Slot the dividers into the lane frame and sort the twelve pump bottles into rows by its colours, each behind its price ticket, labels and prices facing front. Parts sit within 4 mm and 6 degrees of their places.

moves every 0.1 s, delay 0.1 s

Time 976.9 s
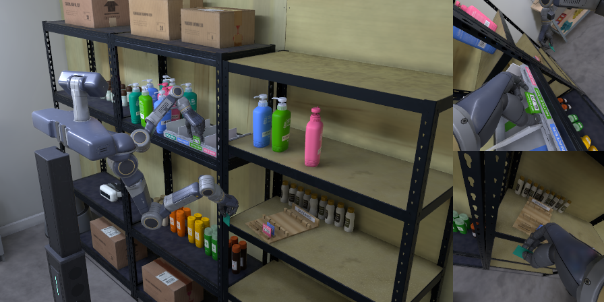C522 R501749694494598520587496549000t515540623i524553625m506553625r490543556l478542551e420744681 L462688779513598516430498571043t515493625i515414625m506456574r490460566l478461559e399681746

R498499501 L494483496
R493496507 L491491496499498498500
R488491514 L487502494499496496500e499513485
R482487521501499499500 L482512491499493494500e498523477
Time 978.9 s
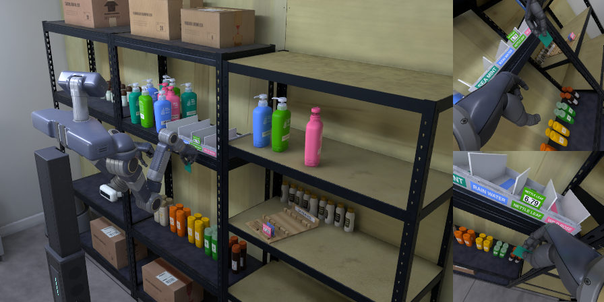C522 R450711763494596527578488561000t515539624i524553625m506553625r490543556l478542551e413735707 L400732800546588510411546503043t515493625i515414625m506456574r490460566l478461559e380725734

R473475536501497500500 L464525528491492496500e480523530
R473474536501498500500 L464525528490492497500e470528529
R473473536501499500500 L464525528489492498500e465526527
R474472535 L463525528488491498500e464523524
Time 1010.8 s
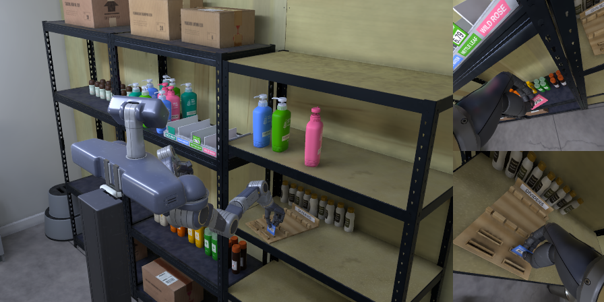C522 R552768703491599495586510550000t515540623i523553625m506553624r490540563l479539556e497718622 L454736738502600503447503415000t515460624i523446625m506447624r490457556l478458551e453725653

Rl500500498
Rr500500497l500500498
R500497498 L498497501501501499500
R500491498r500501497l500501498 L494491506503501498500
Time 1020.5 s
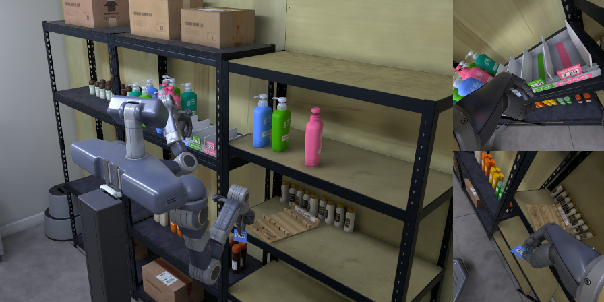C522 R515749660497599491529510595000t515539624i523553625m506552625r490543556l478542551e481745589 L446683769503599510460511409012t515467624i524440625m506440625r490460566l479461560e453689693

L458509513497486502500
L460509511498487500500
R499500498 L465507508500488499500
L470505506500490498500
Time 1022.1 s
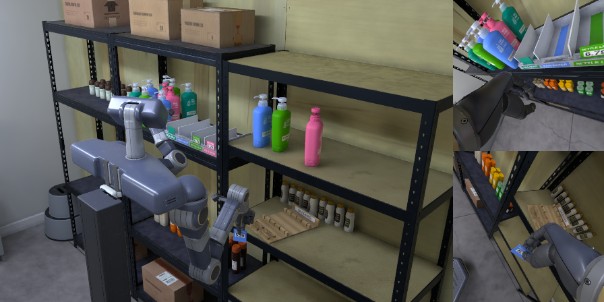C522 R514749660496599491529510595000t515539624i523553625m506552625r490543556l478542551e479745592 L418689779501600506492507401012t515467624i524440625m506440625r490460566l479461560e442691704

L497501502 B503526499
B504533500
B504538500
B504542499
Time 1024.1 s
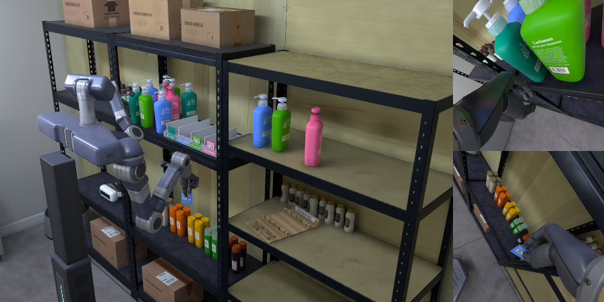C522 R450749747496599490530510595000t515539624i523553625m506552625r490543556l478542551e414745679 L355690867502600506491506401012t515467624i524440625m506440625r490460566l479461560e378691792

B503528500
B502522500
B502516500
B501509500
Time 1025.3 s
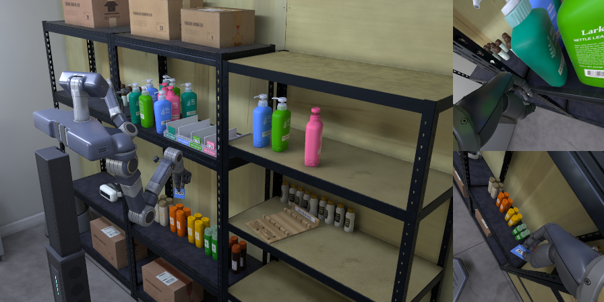C522 R442749758496599490530510595000t515539624i523553625m506552625r490543556l478542551e407745688 L347690878502600506491506401012t515467624i524440625m506440625r490460566l479461560e371691801

L501498496
hold
hold
R499491501502502499500 L496506496500498500500
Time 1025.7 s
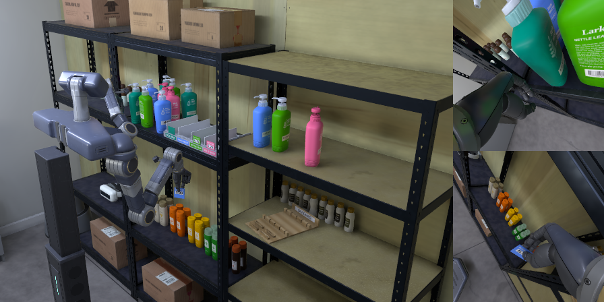C522 R442749758496599490530510595000t515539624i523553625m505552625r490543556l478542551e407745688 L347689877501600506491506401012t515467624i524440625m506440625r490460566l479461560e372691801

R497482505505504497500 L493513493500495500500
R494473509507506496500 L490518490500493500500
R493466511508507496500 L488522487500492500500
R493459513510508496500 L485527485500490500500
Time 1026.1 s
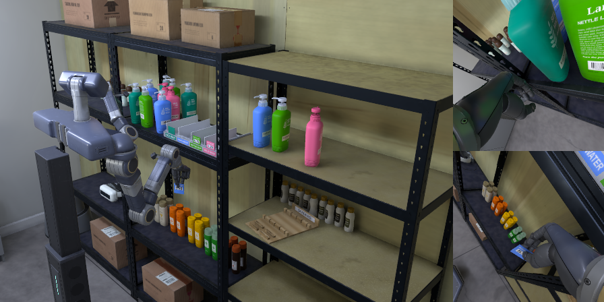C522 R441740761501600498537501593000t515539624i523553625m505552625r490543556l478542551e408744692 L344696874501600506499506400012t515467624i524440625m506440625r490460566l479461560e372698797

R493455515510508497500 L484531484500488500500
R492453516510508498500 L485531484500489500500
R492453517509507499500 L486528485500490501500
R492453517508506498500 L487524487500491501500
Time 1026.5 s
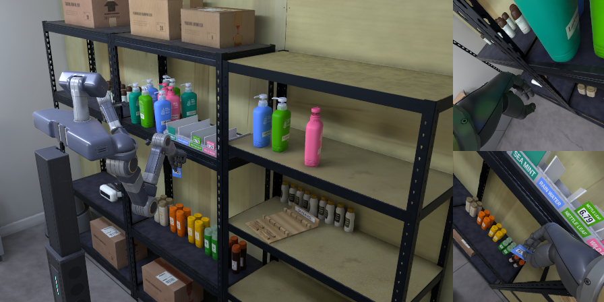C522 R438720769506599513548486587000t515539624i523553625m505552625r490543556l478542551e410737704 L337710868500600506516506401012t515467624i524440625m506440625r490460566l479461560e372711790

R492452517507506497500 L489519489500492500500e501514487
R491452517506506495500 L492515491500494500500
R492453517506507493500 L494511492500496500500
R495455519504507494500m500495498 L496506495500498500500
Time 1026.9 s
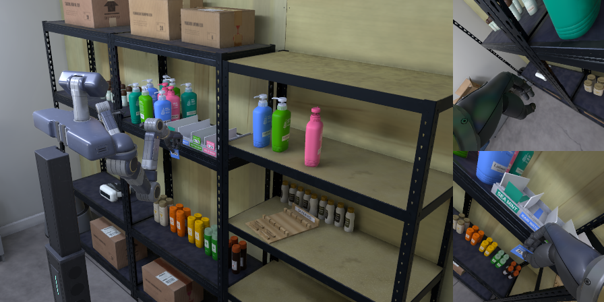C522 R434699778513597522555474580000t515539624i523553625m505552625r490543556l478542551e412725718 L332718864499600506526507404012t515467624i524440625m506440625r490460566l479461560e372716785

R500458521502506497500 L499501498500499500500
R507466522499506501500
R514474522496506504500 L501498498
R519482521494505507500
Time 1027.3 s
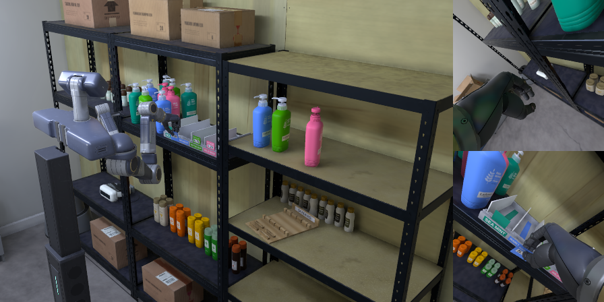C522 R436682789518596520562473574000t515540623i523553625m505553625r490543556l478542551e413708730 L332719864499600506528506404012t515467624i524440625m506440625r490460566l479461560e372717785

R521489519493504509500
R519496516493503509500
R516500512495502507500
R510506507497501504500
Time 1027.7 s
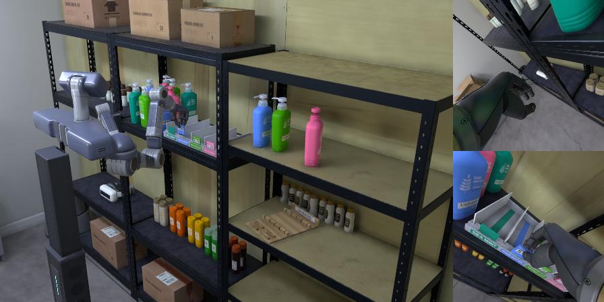C522 R444678797506599508569490572000t515540623i523553625m505553625r490543556l478542551e416695735 L332719864499600506528506404012t515467624i524440625m506440625r490460566l479461560e372716785

R504511502499501501500
R500508499
hold
hold
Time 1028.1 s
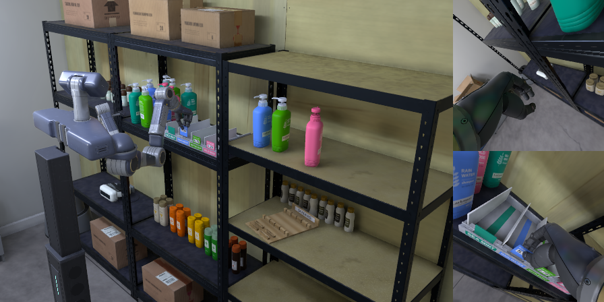C522 R446682799504600507570493571000t515540623i523553625m505553625r490543556l478542551e416697734 L332719864499600506528506404012t515467624i524440625m506440625r490460566l479461560e372716785

hold
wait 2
R501500497
Rt501512496m500494497
hold
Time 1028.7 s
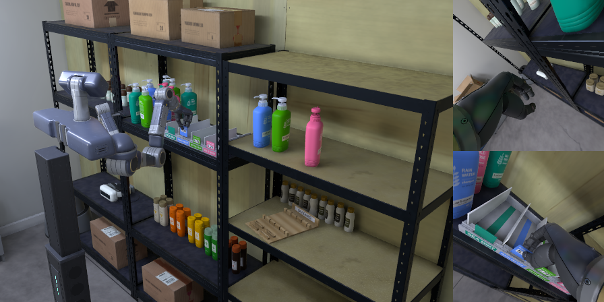C522 R446682799504600507570492571000t515539624i523553625m506553625r490543556l478542551e416697734 L332719864499600506528506404012t515467624i524440625m506440625r490460566l479461560e372716785

hold
R499501498
R498502498500501499500
R498502498
R498503498500501499500
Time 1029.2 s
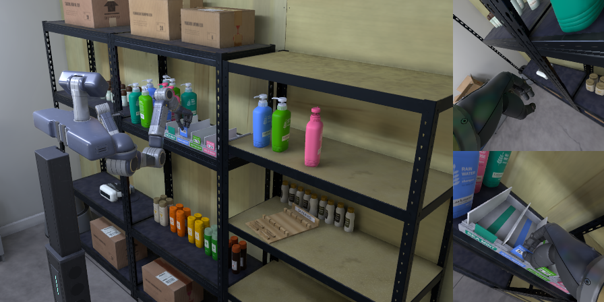C522 R446682799505600507570492571000t515539624i523553625m506553625r490543556l478542551e416698734 L332719864499600506528506404012t515467624i524440625m506440625r490460566l479461560e372716785

R499504498
R500505498
R501504499
R502503499
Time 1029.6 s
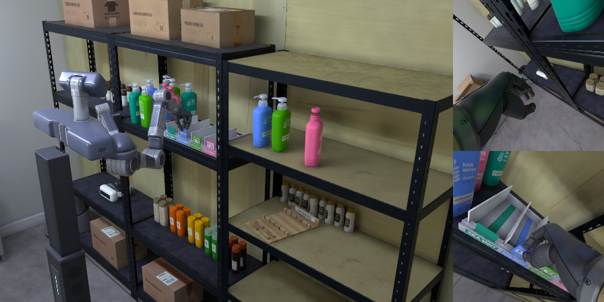C522 R446685799505600507571492570000t515539624i523553625m506553625r490543556l478542551e415700734 L332719864499600506528506404012t515467624i524440625m506440625r490460566l479461560e372716785

R501503498
R500503498
R499502498
hold
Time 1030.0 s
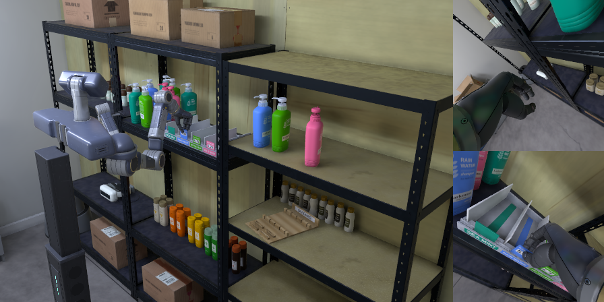C522 R446686799505600506571492570000t515539624i523553625m506553625r490543556l478542551e415701733 L332719864499600506528506404012t515467624i524440625m506440625r490460566l479461560e372716785

hold
hold
R500503498501500499500
R500506498
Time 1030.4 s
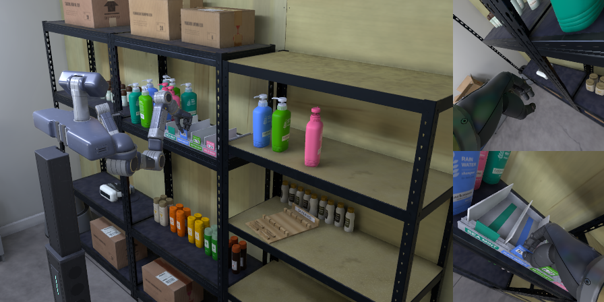C522 R446687799506600507571491570000t515539624i523553625m506553625r490543556l478542551e415702733 L332719864499600506528506404012t515467624i524440625m506440625r490460566l479461560e372716785

R500506497
R500505497
hold
R500500498
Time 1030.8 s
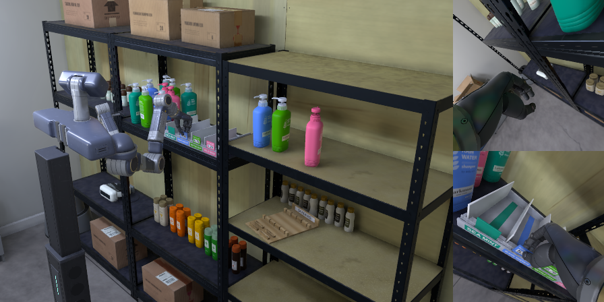C522 R446689799506600507571490570000t515539624i523553625m506553625r490543556l478542551e415704732 L332719864499600506528506404012t515467624i524440625m506440625r490460566l479461560e372716785

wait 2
Rt500506498i500497499m500496498
Rt500499500i500499500m500499500
Rt500498500i500502500m500502500
Rt500498500i500503500m500503500
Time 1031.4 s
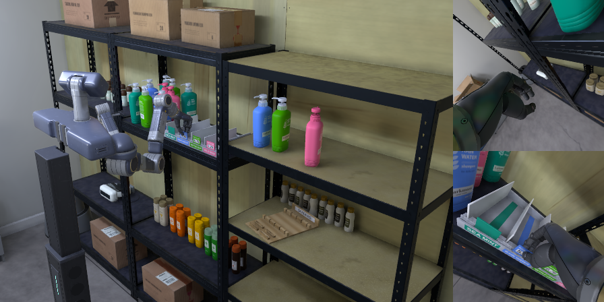C522 R446689799506600507571490570000t515538624i523553625m506553625r490543556l478542551e415704732 L332719864499600506528506404012t515467624i524440625m506440625r490460566l479461560e372716785

Rt500497500i500504500m500505500
Rt500497500i500504500
Ri500504500m500505500r500499504l500499503
R500499498t500498500i500503500r500499503
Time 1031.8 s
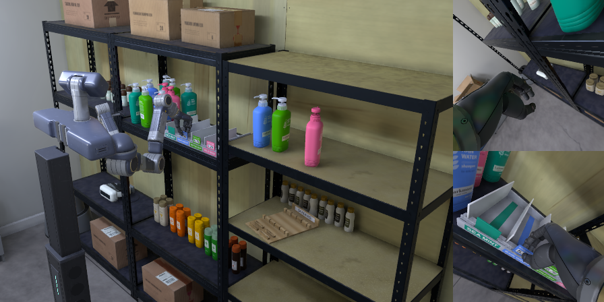C522 R446689799506600507571490570008t515535624i523558625m506558625r490543556l478542551e415704732 L332719864499600506528506404012t515467624i524440625m506440625r490460566l479461560e372716785

Rr500498507l501498506
Ri500501500r500499504l500499503
Ri500501500l500500503
Rr500500502l500500502
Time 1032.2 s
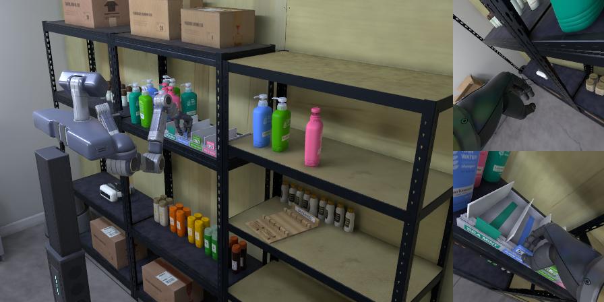C522 R446689799506600507571490570012t515534624i523560625m506561625r490541562l478540556e415704732 L332719864499600506528506404012t515467624i524440625m506440625r490460566l479461560e372716785

hold
Rr500500502
Rr500500502l500500501
hold
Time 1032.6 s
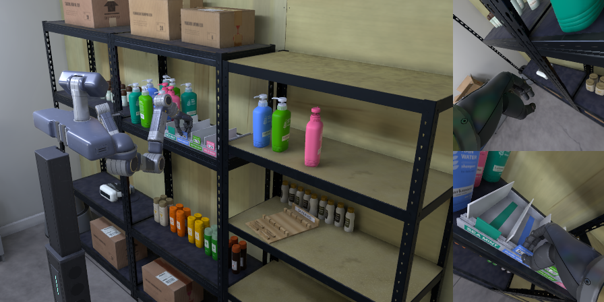C522 R446689799506600507571490570012t515533624i523561625m506561625r490541564l478540558e415704732 L332719864499600506528506404012t515467624i524440625m506440625r490460566l479461560e372716785

hold
Rr500499501
Rl501499501
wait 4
R500493498 L500500498
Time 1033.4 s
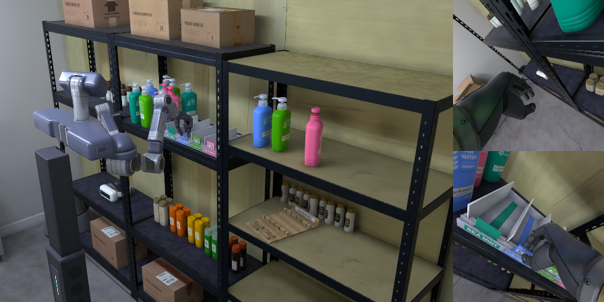C522 R446689799506600507571490570012t515533624i523561625m506561625r490540566l479539560e415704732 L332719864499600506528506404012t515467624i524440625m506440625r490460566l479461560e372716785

R500487498
R500483497501500501500
R500482495502500502500 L500499499
R501485491505500505500
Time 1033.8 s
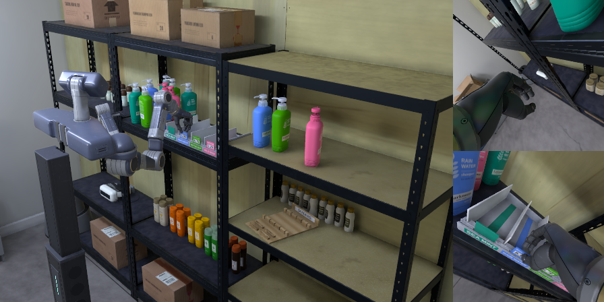C522 R446684799505600508571490570012t515533624i523561625m506561625r490540566l479539560e416699734 L332719864499600506528506404012t515467624i524440625m506440625r490460566l479461560e372717785

R501490488507499508500 L500499498
R502493485509499510500
R503492483511499511500
R503492482512499512500
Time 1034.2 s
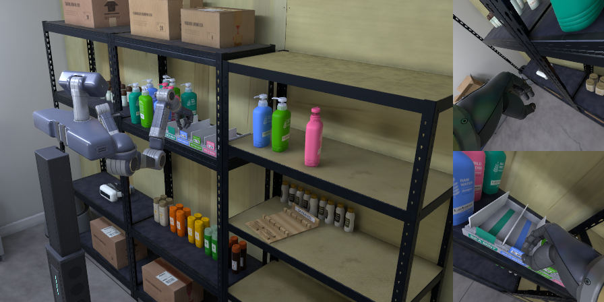C522 R446679794493598520571491570012t515533624i523561625m506561625r490540566l479539560e416701733 L332719864499600506528506404012t515467624i524440625m506440625r490460566l479461560e372717785

R502493482512499513500
R502493482512499514500
R502493482511499514500
R502493482511499514500
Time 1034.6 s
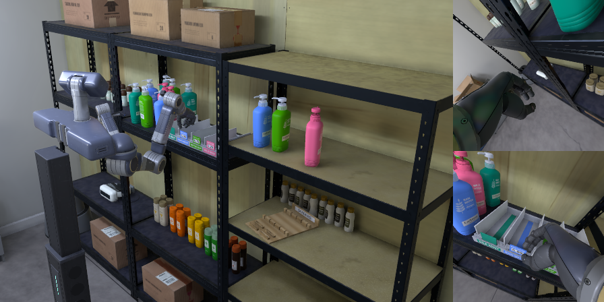C522 R446676788473589538572492569012t515533624i523561625m506561625r490540566l479539560e416703732 L332719864499600506528506404012t515467624i524440625m506440625r490460566l479461560e372717785

R502492481512499514500
R502492481512499513500e495501501
R502493481511498513500
R500492479511498514500
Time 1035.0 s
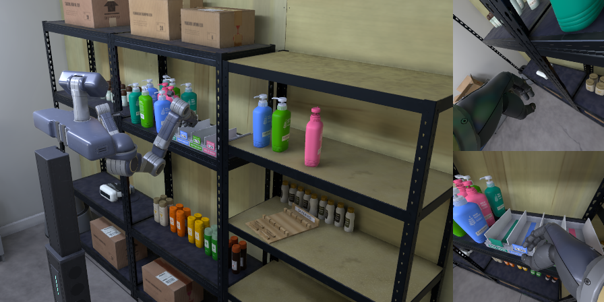C522 R446672781455573552572494569012t515533624i523561625m506561625r490540566l479539560e414704732 L332720864499600506528506404012t515467624i524440625m506440625r490460566l479461560e372717785

R500490477511498514500e515509492
R499488475511498514500e529519482
R499488472511498514500e527519480
R498488472511499514500e518516483
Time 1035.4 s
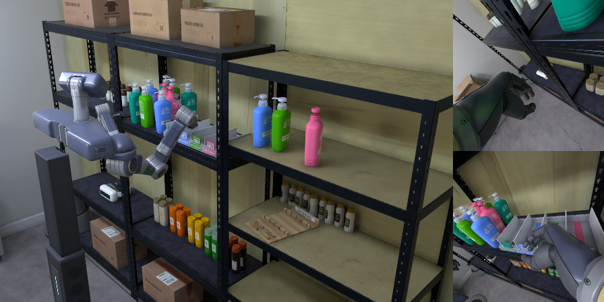C522 R445667772441552562571497571012t515533624i523561625m506561625r490540566l479539560e422710726 L332720864499600506528506404012t515467624i524440625m506440625r490460566l479461560e372717785

R496489474510499513500e512513486
R495490477509498511500e508510490
R495492480507499509500e505508492
R496494484505499506500e503506494
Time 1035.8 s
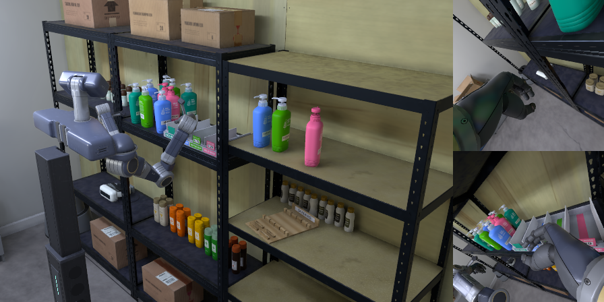C522 R444661761432530567570500571012t515533624i523561625m506561625r490540566l479539560e426715721 L332719864499600506528506404012t515467624i524440625m506440625r490460566l479461560e372717785

R497495488504499505500e502504496
R499497492
hold
hold
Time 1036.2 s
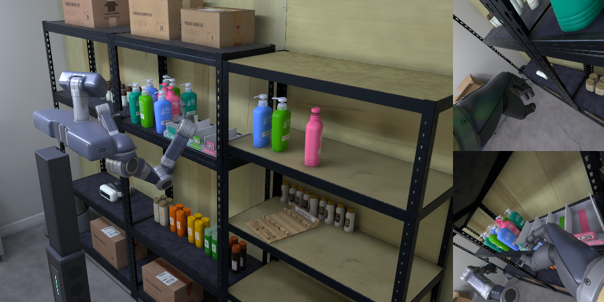C522 R443660757430523568570501572012t515533624i523561625m506561625r490540566l479539560e427716720 L332719864499600506528506404012t515467624i524440625m506440625r490460566l479461560e372717785

hold
hold
hold
R499500499501500500500
hold
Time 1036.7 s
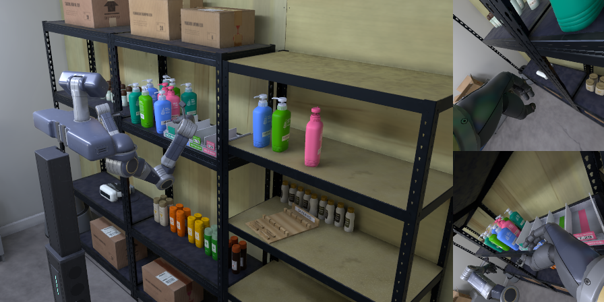C522 R442660758430523568569500572012t515533624i523561625m506561625r490540566l479539560e426716720 L332719864499600506528506404012t515467624i524440625m506440625r490460566l479461560e372717785

hold
hold
B500498500
B500494500
B501489500
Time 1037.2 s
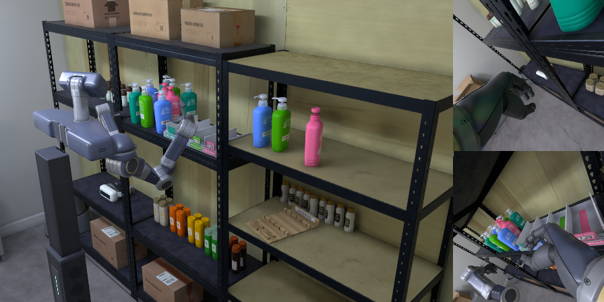C522 R443660758430523568570500572012t515533624i523561625m506561625r490540566l479539560e427716719 L332720864499600506528506404012t515467624i524440625m506440625r490460566l479461560e373717784

B502482500
B502476500
B502470500
B503465499
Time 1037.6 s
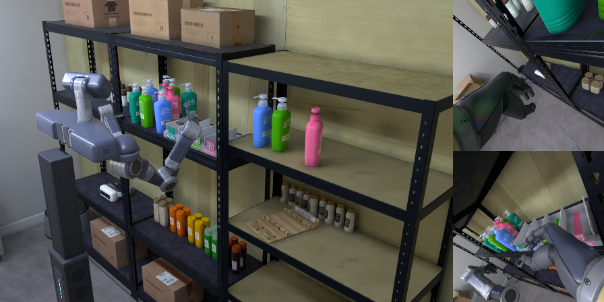C522 R451660750430523568570500572012t515533624i523561625m506561625r490540566l479539560e435716712 L340720857499600506528506404012t515467624i524440625m506440625r490460566l479461560e380717777

B503460499
B503456500
B504451500
B504447500
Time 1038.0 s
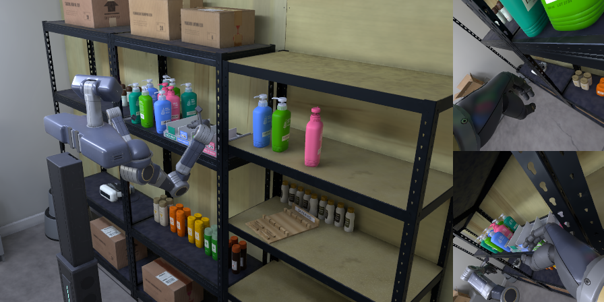C522 R465660737430523568570500572012t515533624i523561625m506561625r490540566l479539560e449716699 L355720843499600506528506404012t515467624i524440625m506440625r490460566l479461560e395717764

B504444499
B505440499
B505437499
B505435500
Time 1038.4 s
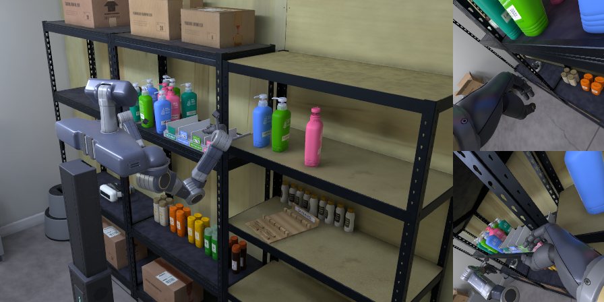C522 R485660718430523568570500572012t515533624i523561625m506561625r490540566l479539560e468716680 L375720824499600506528506404012t515467624i524440625m506440625r490460566l479461560e414717745

B505434500
B506432499
B505431499
B505431500
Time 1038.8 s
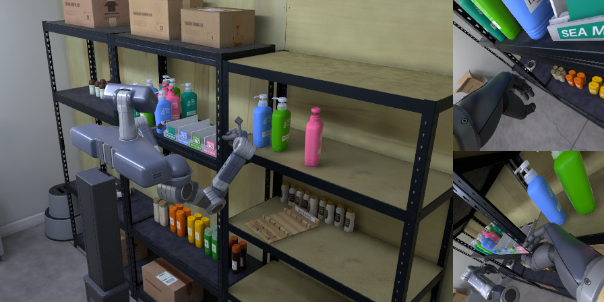C522 R507660697430523568570500572012t515533624i523561625m506561625r490540566l479539560e490716659 L397720804499600506527506404012t515467624i524440625m506440625r490460566l479461560e436717724

B505432500
B506433499
B505434499
B505436500
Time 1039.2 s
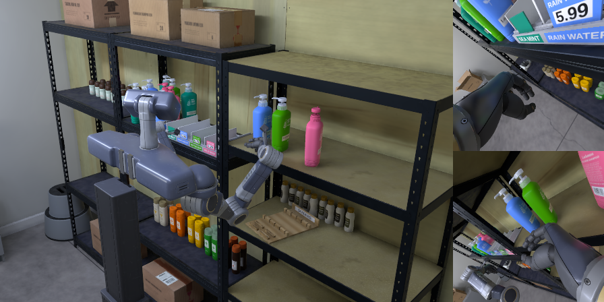C522 R529660675430523568570500571012t515533624i523561625m506561625r490540566l479539560e513716638 L420719782499600506527506404012t515467624i524440625m506440625r490460566l479461560e459717703

B505439500
B505442499
B504445499
B504449500
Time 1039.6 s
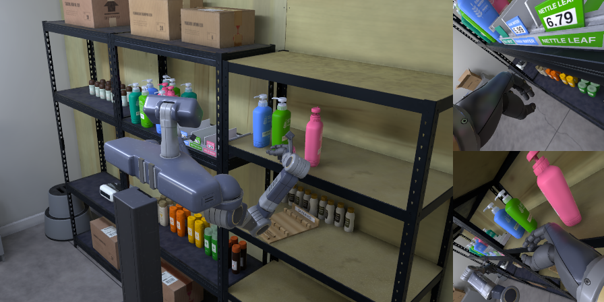C522 R549660657431522568570500571012t515533624i523561625m506561625r490540566l479539560e532716620 L439719764499600506527507404012t515467624i524440625m506440625r490460566l479461560e478717685

B504453500
B503458500
B503463499
B502468499
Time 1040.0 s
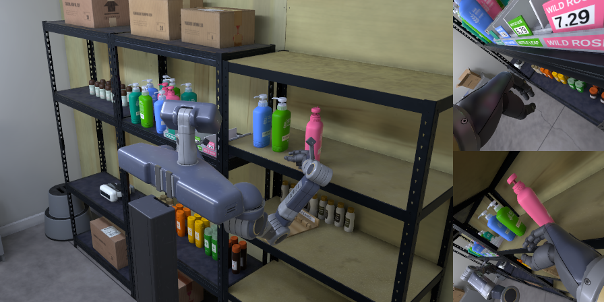C522 R563660643431522568570500571012t515533624i523561625m506561625r490540566l479539560e546716606 L453719750499600507527507404012t515467624i524440625m506440625r490460566l479461560e492717672

B502473500
B502479500
B501485500
B500491500
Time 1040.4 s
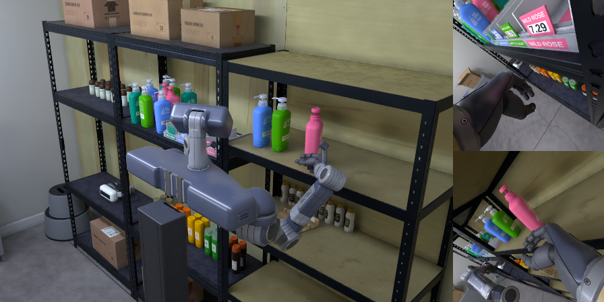C522 R570660636431522568570500571012t515533624i523561625m506561625r490540566l479539560e553716599 L461719743499600507527507404012t515467624i524440625m506440625r490460566l479461560e499717665

hold
hold
hold
hold
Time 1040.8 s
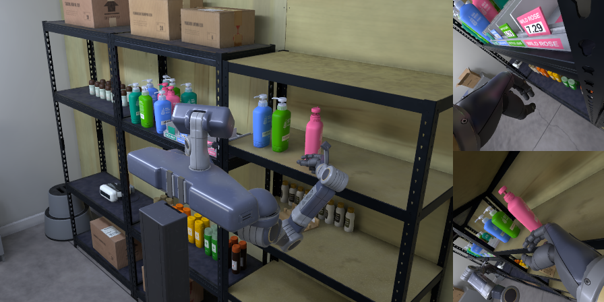C522 R570660636431523568570500571012t515533624i523561625m506561625r490540566l479539560e553716599 L460720743499600506527506404012t515467624i524440625m506440625r490460566l479461560e500717664

hold
hold
hold
hold
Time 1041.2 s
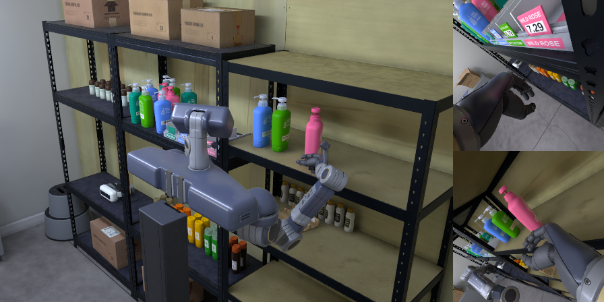C522 R570660636431523568570500571012t515533624i523561625m506561625r490540566l479539560e553716599 L461719743499600506527506404012t515467624i524440625m506440625r490460566l479461560e500717664

hold
hold
Rt500498501i501503501m501501500
Rt500487503i501515503m501509502r499500504l500499502
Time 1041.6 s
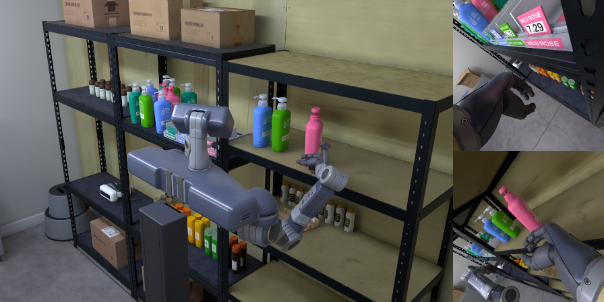C522 R570660636431523568570500571013t515533624i523561625m506561625r490540566l479539560e553716599 L461719743499600506527506404012t515467624i524440625m506440625r490460566l479461560e500717664

Rt500472502i499527502m500524503r499500526l502496514
Rt500462499i499537499m498537501r497530552l498512540
Rt500466496i497529497m497536498r495561550l493544546
Ri498519496r498560530l491564529
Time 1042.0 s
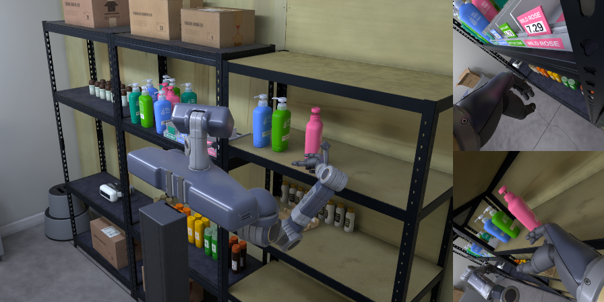C522 R570660636431523568570500571084t515497625i523598627m505595627r488563617l478548599e553716599 L461719743499600506527506404012t515467624i524440625m506440625r490460566l479461560e500717664

Rm499511498r500537506l495552506
Rr502516498l499526494
Rr501509498l500511495
hold
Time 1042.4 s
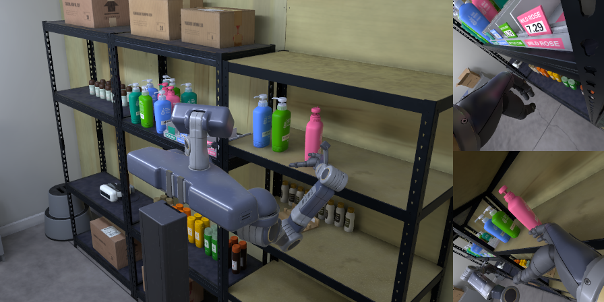C522 R570660636431523568570500571096t515488623i521605624m504606625r488604622l472599605e553716599 L461719743499600506527506404012t515467624i524440625m506440625r490460566l479461560e500717664

hold
hold
hold
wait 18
R507498503500499499500e508501495 L497505496
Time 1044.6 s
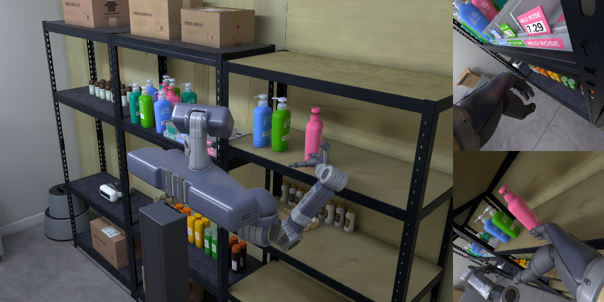C522 R570660636431523568570500571096t515488623i521606624m504606625r488607621l472603603e553716599 L461719743499600506527506404012t515467624i524440625m506440625r490460566l479461560e500717664

R515496508500498499500e516500491 L493512492
R522495512500497499500e522498488 L491517490
R528493516500496499500e527494486 L490520489
R533491522498494499500e533485484 L489520489
